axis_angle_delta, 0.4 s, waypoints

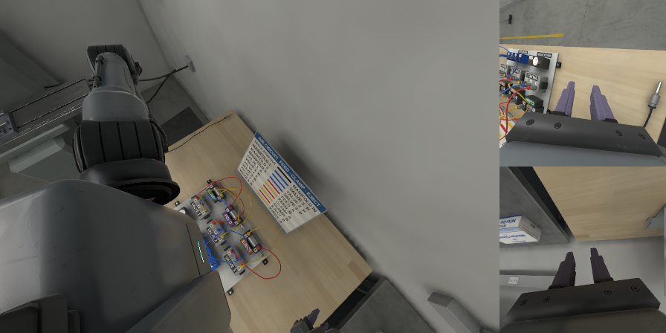R 299 -276 216, 68 1 -73, -18 97 -16, 31. L -116 540 114, -18 -61 -77, -27 79 -56, 32. Base. Head 68 69. Camera 181 52 964, 14 34 -93, 93 -37 0

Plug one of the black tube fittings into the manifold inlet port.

right position: 0.0 0.0 0.0
left position: 2.1 9.5 -3.0; rotation: 0.68 0.61 -0.41 31.0
base: 0.0 0.0 0.0
head: -0.1 0.0
